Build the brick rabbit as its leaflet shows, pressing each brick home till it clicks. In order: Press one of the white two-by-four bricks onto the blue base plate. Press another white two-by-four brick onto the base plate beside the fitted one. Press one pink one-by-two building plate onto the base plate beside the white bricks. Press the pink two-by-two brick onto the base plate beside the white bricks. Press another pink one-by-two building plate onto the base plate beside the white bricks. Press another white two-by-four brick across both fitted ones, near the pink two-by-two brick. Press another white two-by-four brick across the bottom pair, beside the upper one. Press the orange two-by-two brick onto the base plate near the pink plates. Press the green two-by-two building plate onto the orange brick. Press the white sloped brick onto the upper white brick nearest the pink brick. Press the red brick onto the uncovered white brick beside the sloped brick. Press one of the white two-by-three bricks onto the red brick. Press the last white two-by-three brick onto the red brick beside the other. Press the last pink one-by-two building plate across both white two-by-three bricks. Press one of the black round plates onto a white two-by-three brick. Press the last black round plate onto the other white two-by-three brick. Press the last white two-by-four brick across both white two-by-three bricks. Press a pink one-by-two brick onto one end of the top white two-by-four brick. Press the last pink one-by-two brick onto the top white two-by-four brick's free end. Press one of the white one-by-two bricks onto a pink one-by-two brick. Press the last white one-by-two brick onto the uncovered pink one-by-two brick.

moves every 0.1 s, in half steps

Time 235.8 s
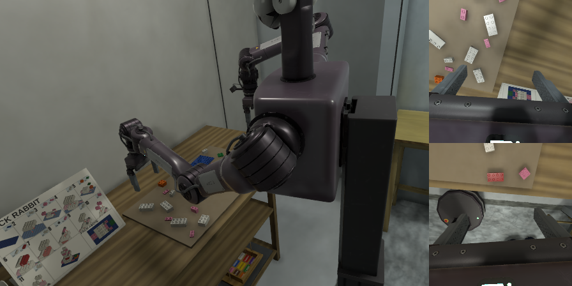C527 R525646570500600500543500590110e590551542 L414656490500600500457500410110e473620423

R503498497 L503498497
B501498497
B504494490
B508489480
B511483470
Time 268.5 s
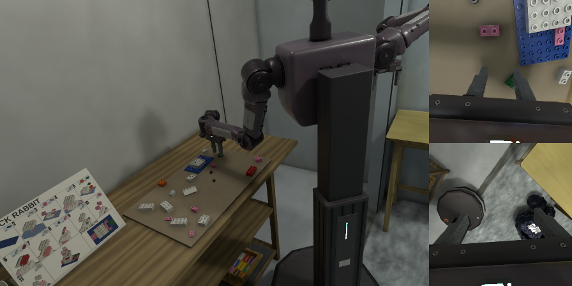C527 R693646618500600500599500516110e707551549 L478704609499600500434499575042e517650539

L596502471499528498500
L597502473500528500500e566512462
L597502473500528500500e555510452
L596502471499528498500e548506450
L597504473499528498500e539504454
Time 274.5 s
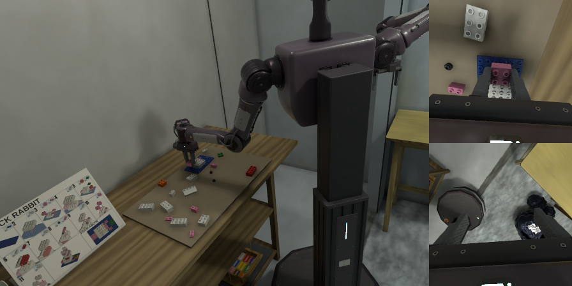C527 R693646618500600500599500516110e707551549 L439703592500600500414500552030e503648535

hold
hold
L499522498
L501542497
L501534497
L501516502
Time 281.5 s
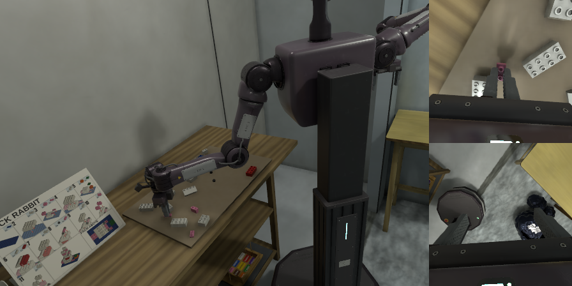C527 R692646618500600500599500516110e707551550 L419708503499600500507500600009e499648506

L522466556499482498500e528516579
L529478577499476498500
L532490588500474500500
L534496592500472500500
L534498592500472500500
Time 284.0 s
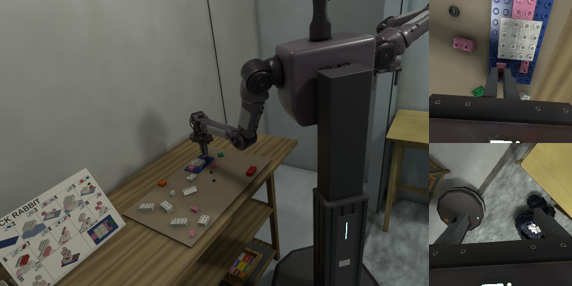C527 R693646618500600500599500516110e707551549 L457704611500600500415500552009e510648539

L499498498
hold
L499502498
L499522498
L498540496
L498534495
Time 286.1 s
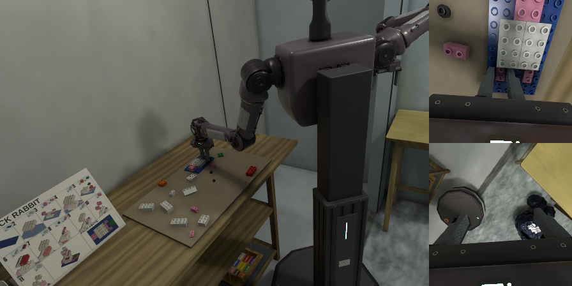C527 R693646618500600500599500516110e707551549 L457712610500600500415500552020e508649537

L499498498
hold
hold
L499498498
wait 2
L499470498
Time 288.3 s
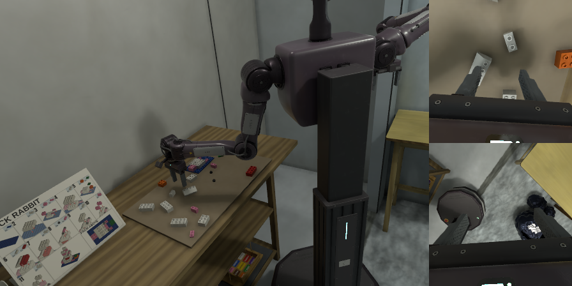C527 R693646618500600500599500516110e707551549 L427704547500600500430500571063e510652524

L455508406500508500500
L457510407500508500500
L464508422499508503500
L471508439498506501500
L479508457500504500500
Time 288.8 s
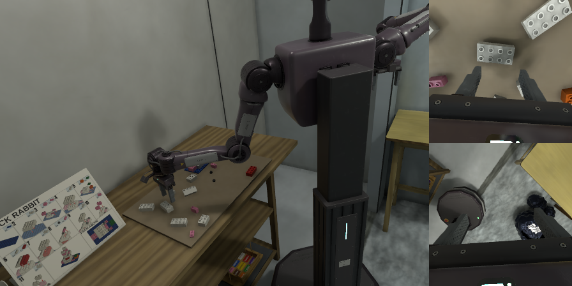C527 R692646618500600500599500516110e707551550 L417706525500600500435500576063e502649517

L486506469500504500500
L494504481
L494502487
hold
hold
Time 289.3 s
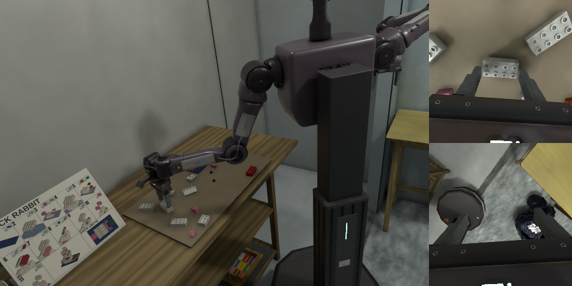C527 R693646618500600500599500516110e707551550 L414707520500600500437500577063e499648514

hold
L502506499
L502514499
L501514497
L499508498
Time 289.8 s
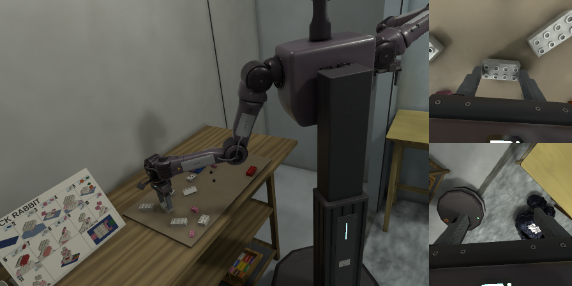C527 R693646618500600500599500516110e707551550 L415710520500600500436500577063e499648513

L499504498
hold
hold
L502500499500500500483
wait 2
L499500498
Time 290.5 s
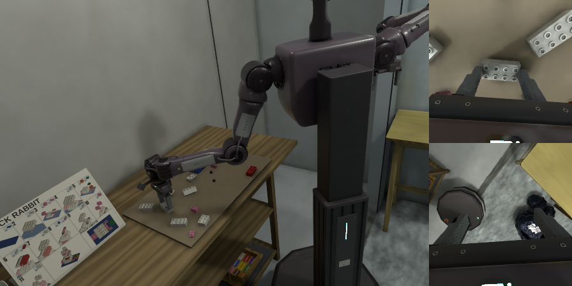C527 R693646618500600500599500516110e707551550 L415710520500600500436500577058e499648513

hold
hold
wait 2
L499478498
L502458504
L513456529500496500500
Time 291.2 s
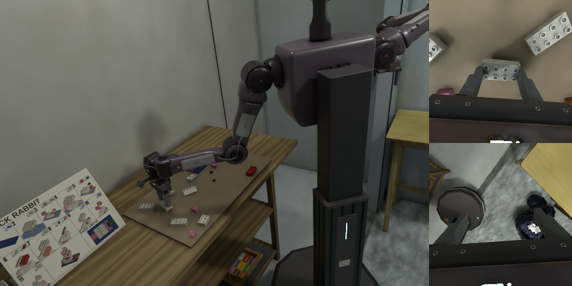C527 R692646618500600500599500516110e707551550 L415706521500600500436500577057e499649515

L524466559500492500500
L531478580500490500500
L536488591500490500500
L535494596500490500500
L535494594502488499500
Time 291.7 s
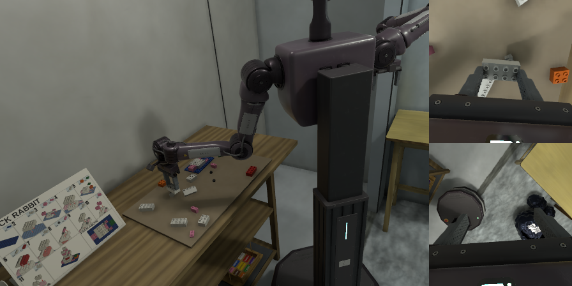C527 R693646618500600500599500516110e707551550 L422700540499600499431500572057e506651524

L535494594502488499500
L537496595502488499500
L537496595500488500500
L535496596500488500500
L535496594502488499500
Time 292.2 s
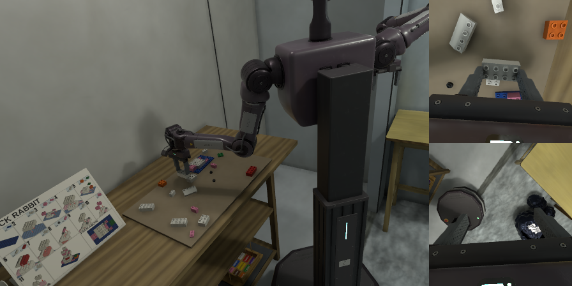C527 R693646618500600500599500516110e707551549 L433699570500600499422500562057e510651529

L535498594502488499500
L535500596500490500500
L534502592500490500500
L528506575502490499500
L520506555503492501500
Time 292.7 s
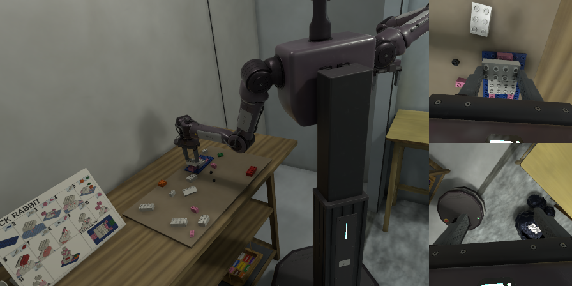C527 R693646618500600500599500516110e707551549 L442700595500600499416500554057e507649535

L513504534
L508502518502498499500
hold
L500500500
hold
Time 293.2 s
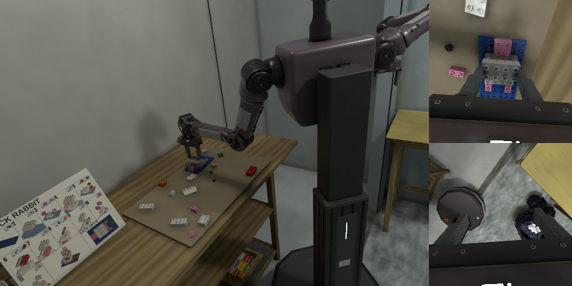C527 R693646618500600500599500516110e707551549 L444701600500600500415500552057e507648537

hold
L499508498
L498514496
L498512496
L499506498
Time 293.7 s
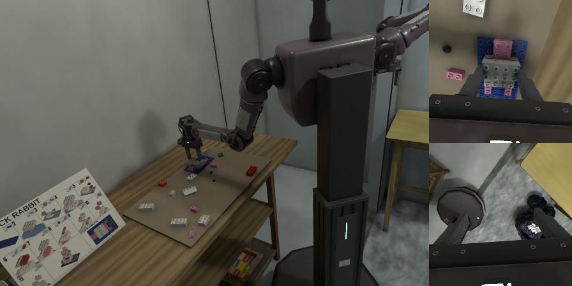C527 R693646618500600500599500516110e707551549 L444703600500600500415500552057e506648537

L499502498
hold
hold
L499514498
L499526498
L499534498
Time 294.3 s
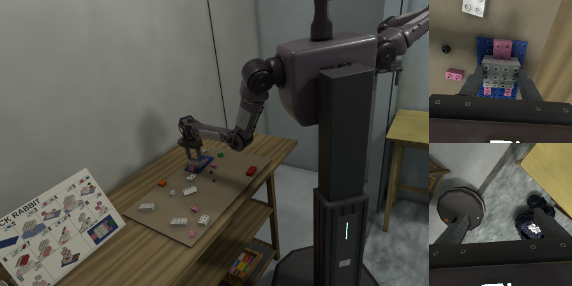C527 R693646617500600500599500516110e707551549 L444704600499600501415499552057e505648537

L499540498
hold
L501536497
hold
hold
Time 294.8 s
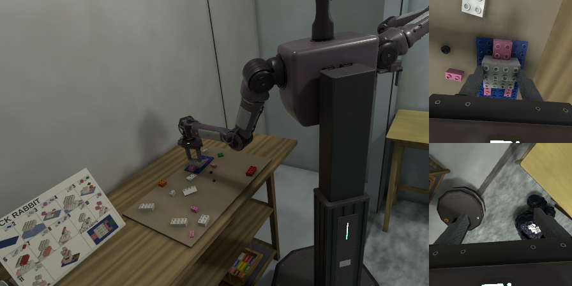C527 R693647617500600500599500516110e707551550 L443704600500600500415500552057e504647537

L501518497500500500511
L501504497
L501500497
hold
L503500497
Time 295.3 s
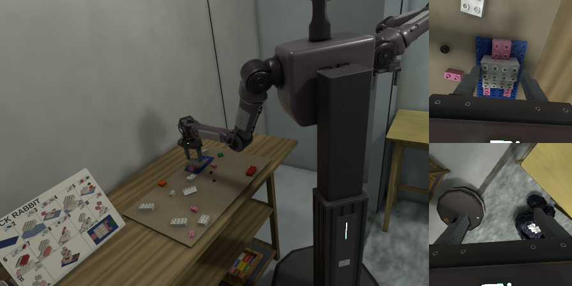C527 R692646618500600500599500516110e707551550 L443704600500600500415500552068e506648537

hold
hold
hold
hold
hold
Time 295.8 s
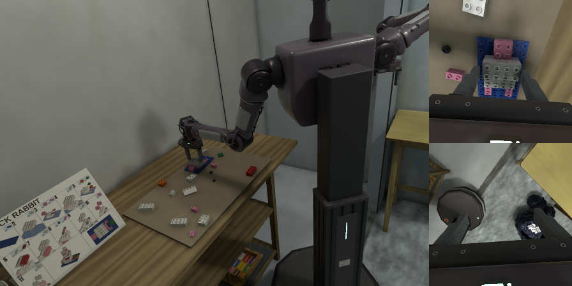C527 R693646618500600500599500516110e707551549 L444704600500600500415500552068e506648536

hold
L499478498
L495458493
L477466468500496500500
L460486439500490500495
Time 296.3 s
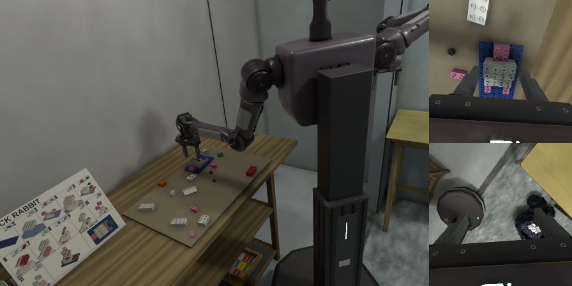C527 R693646618500600500599500516110e707551549 L441698596500600500413500550068e507648537

L445496419500488500500
L439500411500486500500
L437506407500486500500
L436508408500486500500
L436508408500486500500
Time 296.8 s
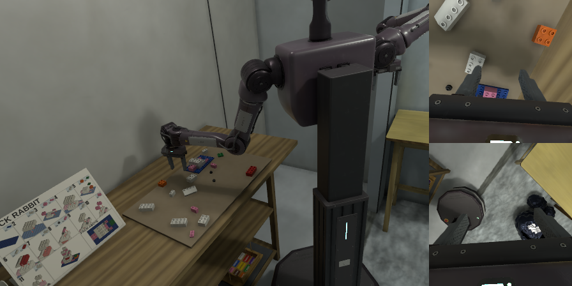C527 R693646618500600500599500516110e707551549 L424699572500600500408500538063e503648531

L438510409498486501500
L438510409498486501500
L436510410500486500500
L437510407500486500500
L438510409500486500500
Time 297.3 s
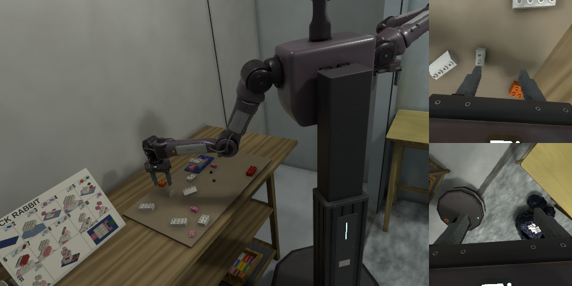C527 R693646618500600500599500516110e707551549 L409702549500600500404500527063e493645524

L439512411501486502500
L442516412499486503500
L450516426498488501500
L461514441500492500500
L473510457501494502500
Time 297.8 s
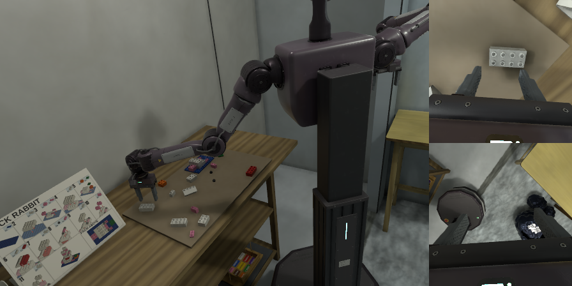C527 R692646618500600500599500516110e707551549 L394706528501600500401501516063e481638516

L481508471
L490504482498498501500
L495502489
L497500493500498500500
hold
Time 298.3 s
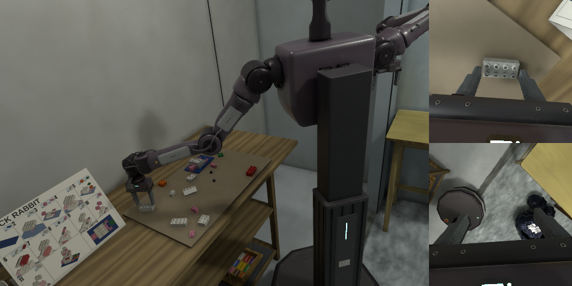C527 R692646618500600500599500516110e707551550 L391708523500600500401500513063e477635514

hold
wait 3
L503498501
hold
hold
hold
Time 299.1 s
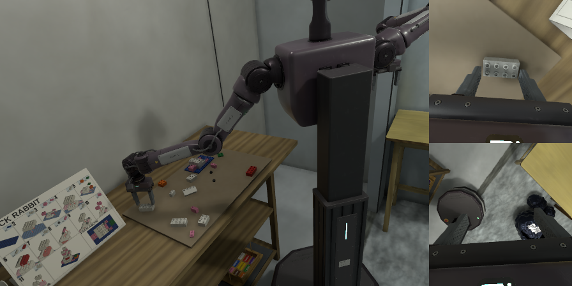C527 R692646618500600500599500516110e707551550 L391708524500600500401500513063e477635514

L501506497
L501512497
L501512497
L502508499
hold
